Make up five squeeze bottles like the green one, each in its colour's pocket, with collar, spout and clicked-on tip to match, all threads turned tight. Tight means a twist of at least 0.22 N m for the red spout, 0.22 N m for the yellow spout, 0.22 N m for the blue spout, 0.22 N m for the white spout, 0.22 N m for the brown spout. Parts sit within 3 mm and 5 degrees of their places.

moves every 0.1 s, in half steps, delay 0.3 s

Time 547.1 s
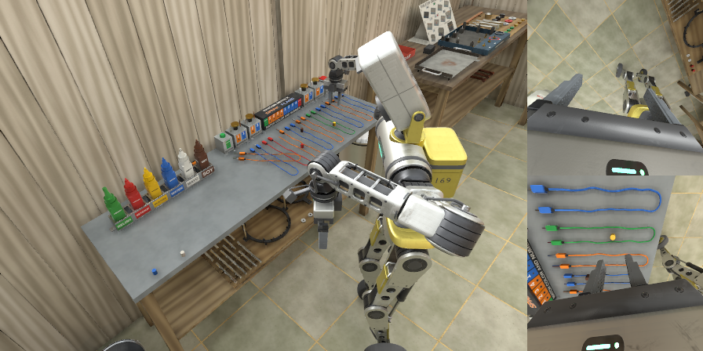C541 R568741655500600499583500444036e614667602 L522687403500600500510500599110e579640358

R502558504
R501538502
R500524500
hold
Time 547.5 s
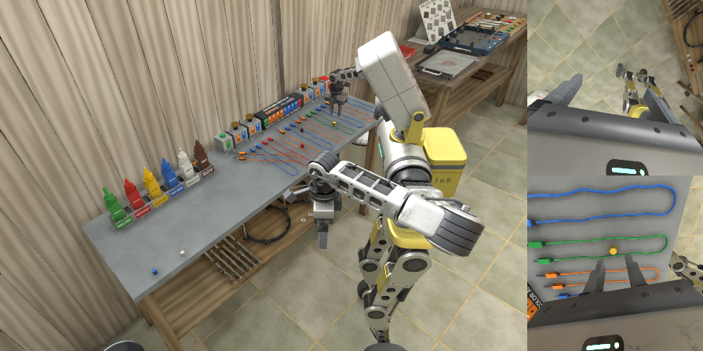C541 R570759657500600500580500440036e610674604 L522687403500600500510500599110e579640358

hold
R500500500
hold
hold
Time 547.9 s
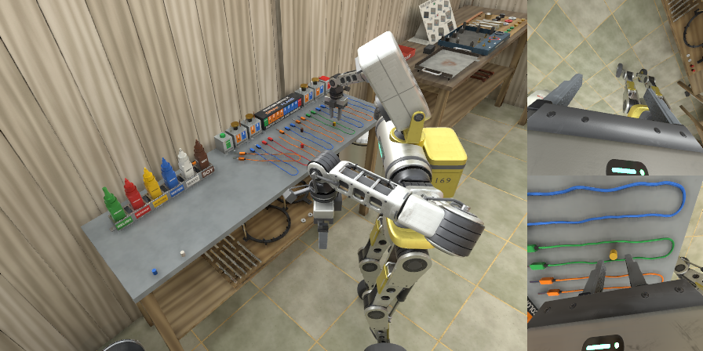C541 R570763658500600500580500440036e608677604 L522687403500600500510500599110e579640358

R496512500
R492526502
R495538503
R498542501
R500534500501500502500
R500522500
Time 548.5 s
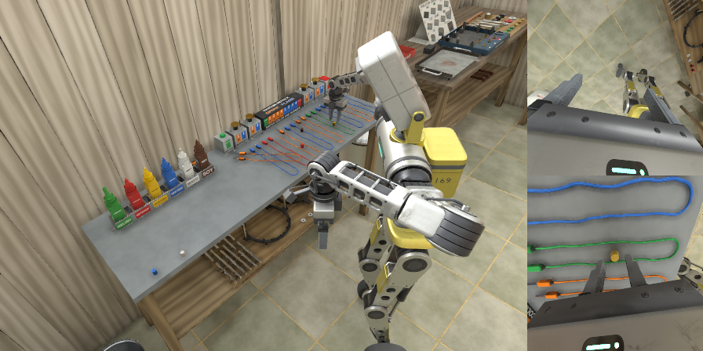C541 R569767658500600500580500440036e606679605 L522687403500600500510500599110e579640358

R500510500
hold
hold
R500500500500500500464
